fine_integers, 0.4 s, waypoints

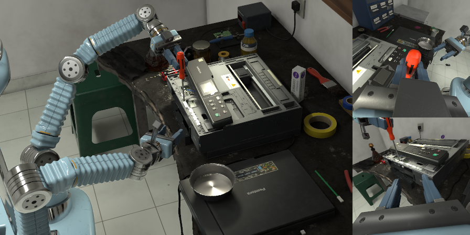R 511 4 164, 57 79 -24, 81 -59 0, 48. L 591 220 271, 32 -87 -38, -94 -34 0, 24. Camera 338 -1365 1298, 11 78 -62, 98 -19 -7
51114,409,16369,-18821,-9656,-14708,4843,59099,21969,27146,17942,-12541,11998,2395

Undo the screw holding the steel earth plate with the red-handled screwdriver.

51052,370,16410,-18823,-9658,-14714,4843,58981,21667,26610,21889,-8211,14477,29
